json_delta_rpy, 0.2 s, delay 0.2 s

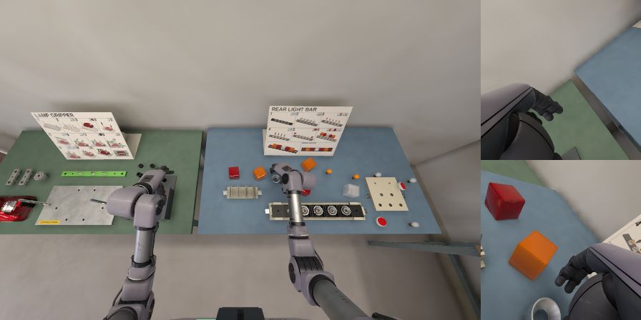R 494 -199 57, -1 1 -100, 87 50 0, 56, tips 15 11 124, 24 82 125, 5 82 126, -11 40 66, -27 37 59. L 400 309 231, 0 0 -100, -100 0 0, 96, tips 15 12 123, 26 -105 124, 5 -106 125, -16 -106 122, -40 -102 103. Base. Head 0 66. Camera 220 0 892, 41 0 -91, 0 -100 0

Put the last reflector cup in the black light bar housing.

{"right": {"position": {"x": 0.3, "y": 0.4, "z": -5.1}, "middle": {"middle_x": 0.0, "middle_y": -1.9, "middle_z": 0.0}}}
